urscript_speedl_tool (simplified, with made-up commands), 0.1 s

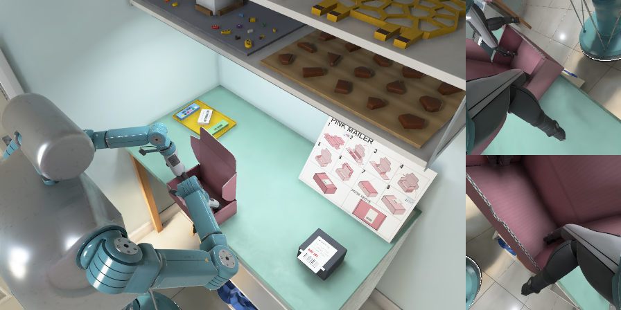R -123 1125 723, -11 93 -36, 66 34 67, 96, tips 15 -12 123, 22 107 124, 9 108 125. L -251 1118 960, -1 92 39, -60 -32 73, 96, tips 15 12 123, 22 -103 125, 4 -106 125. Base. Camera 1962, -2 73 69, 100 3 0

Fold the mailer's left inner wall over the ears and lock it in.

right: speedl(in_tool([0.000, 0.000, 0.000, 0.00, 0.00, 0.00]), a=5)
right: rq_move(1)
right: set_thumb([0.000, 0.000, 0.000])
right: set_index([0.000, 0.000, 0.000])
right: set_middle([-0.027, 0.000, -0.001])
left: speedl(in_tool([0.010, -0.005, 0.014, 0.20, -0.02, -0.02]), a=5)
left: rq_move(25)
left: set_thumb([0.000, 0.000, 0.000])
left: set_index([0.000, 0.000, 0.000])
left: set_middle([0.000, 0.000, 0.000])
set_base([0.000, 0.000, 0.00])
